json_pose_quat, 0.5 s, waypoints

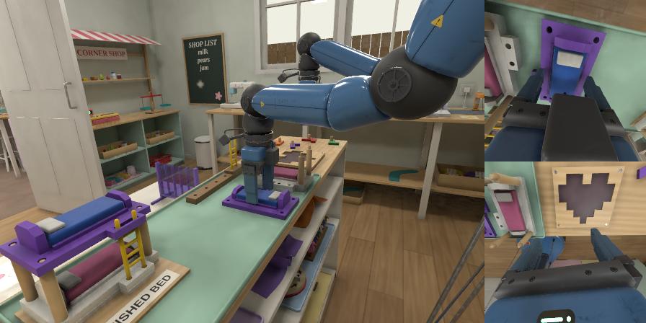R 539 -271 171, 1 1 -100, 24 -97 0, 94. L 535 52 41, -1 0 -100, -6 100 0, 80. Camera 220 589 329, 53 -78 -32, -83 -55 -5
{"right": {"position": [0.539, -0.271, 0.171], "rotation": [0.002, -0.993, -0.122, -0.004], "gripper": 0.094}, "left": {"position": [0.535, 0.052, 0.041], "rotation": [0.004, 0.032, -0.999, -0.002], "gripper": 0.080}}

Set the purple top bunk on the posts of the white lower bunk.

{"left": {"position": [0.535, 0.052, 0.030], "rotation": [0.000, 0.032, -0.999, -0.001]}}
